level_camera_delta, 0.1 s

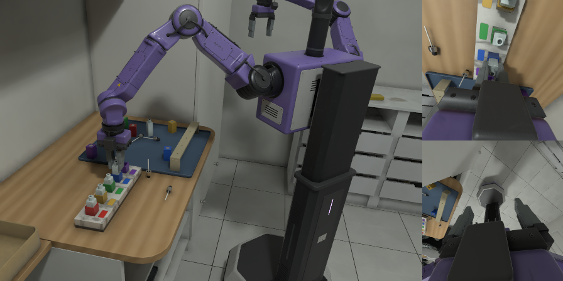R 242 285 1634, 0 100 0, 84 0 54, 94. L -271 613 974, 0 100 0, -99 0 16, 21. Base. Camera 704, 3 46 89, 100 -6 0

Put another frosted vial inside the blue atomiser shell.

R500500500 L500508500500500500493 B500500500
